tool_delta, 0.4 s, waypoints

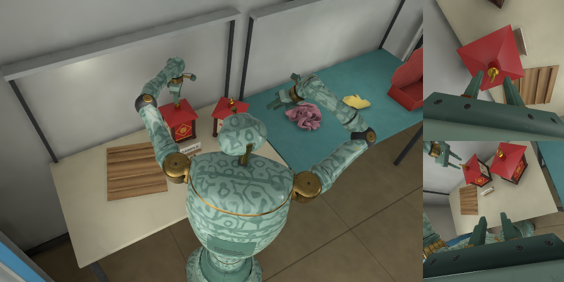R 293 974 1016, -54 80 26, 82 45 35, 30. L -142 1164 1263, -1 100 -1, -14 -1 -99, 44. Base. Camera 1445, 2 77 64, 100 -3 0

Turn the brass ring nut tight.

R500500500499499500500 L500500518500500500460 B500500500
